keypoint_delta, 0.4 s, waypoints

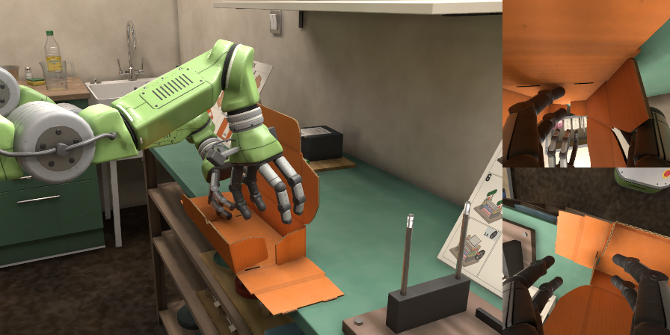R 29 347 786, 26 96 -11, -63 25 73, 86, tips 18 -55 147, 18 47 147, -18 47 147, -18 -46 147. L -22 435 1020, 48 56 -68, 86 -11 50, 62, tips 18 39 147, 18 -40 147, -18 -39 146, -18 39 147. Base. Camera 470, 0 32 95, 100 1 0

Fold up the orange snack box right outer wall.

R463534424571437533585483432t500514500i500490500m500489500r500510500 L498509497489501493516498508t501499500i500503501m500500500r500495500 B500500500
